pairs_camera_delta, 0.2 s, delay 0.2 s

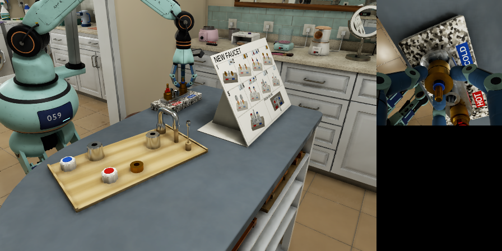R -22 -180 1193, -2 90 44, 3 44 -90, 33, tips 0 -25 146, 21 12 146, -21 12 146. Camera 1292, 0 -89 -45

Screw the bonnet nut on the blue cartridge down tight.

position x=+0 y=-1 z=-1 rotation rx=+0.0 ry=+1.8 rz=+0.9 grip=-19 thumb thumb_x=+0 thumb_y=+16 thumb_z=-7 index index_x=-20 index_y=-11 index_z=-10 middle middle_x=+21 middle_y=-11 middle_z=-11
